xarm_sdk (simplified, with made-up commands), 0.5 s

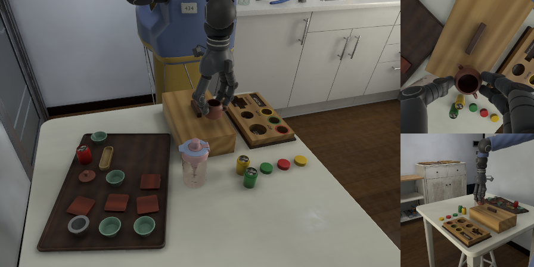R 710 -156 160, 0 0 -100, -41 91 0, 49, tips 0 -37 176, 15 36 178, -15 35 178. Camera 1389 -462 636, -73 29 -62, 34 94 3
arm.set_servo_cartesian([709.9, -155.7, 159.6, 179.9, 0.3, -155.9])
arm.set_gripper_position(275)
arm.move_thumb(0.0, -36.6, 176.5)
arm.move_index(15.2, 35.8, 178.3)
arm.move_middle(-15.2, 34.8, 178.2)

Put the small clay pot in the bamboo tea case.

arm.set_servo_cartesian([712.7, -97.5, 156.4, 179.2, 0.3, -177.0])
arm.set_gripper_position(190)
arm.move_thumb(0.0, -27.1, 174.0)
arm.move_index(15.2, 27.5, 177.1)
arm.move_middle(-15.2, 28.1, 176.6)
